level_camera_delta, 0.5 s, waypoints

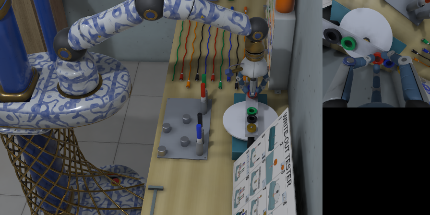R 220 1158 1291, 0 100 -1, 15 1 99, 21, tips 0 -12 143, 20 10 147, -18 12 147. Base. Camera 1302, -5 68 73, 100 7 0

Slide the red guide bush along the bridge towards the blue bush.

R501499503487500497485t500509496i479489488m520488488 B500500500
